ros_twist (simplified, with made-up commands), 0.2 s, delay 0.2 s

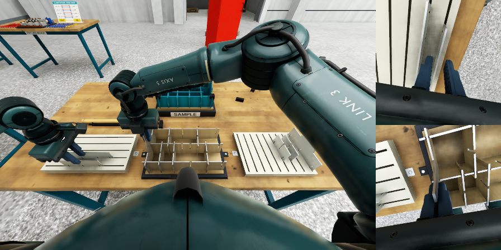R 389 147 127, 0 0 -100, 0 -100 0, 3. L 327 380 98, 0 0 -100, -100 0 0, 20. Base. Head 0 48. Camera 108 0 507, 67 0 -74, 0 -100 0

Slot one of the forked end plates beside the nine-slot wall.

right_twist: {linear: {x: -0.001, y: -0.001, z: -0.006}, angular: {x: 0.04, y: 0.00, z: 0.00}}
right_gripper: {position: 0.017}
left_twist: {linear: {x: 0.000, y: 0.000, z: 0.000}, angular: {x: 0.00, y: 0.00, z: 0.00}}
left_gripper: {position: 0.020}
cmd_vel: {linear: {x: 0.000, y: 0.000}, angular: {z: 0.00}}
head: {pan: 0.00, tilt: 0.00}
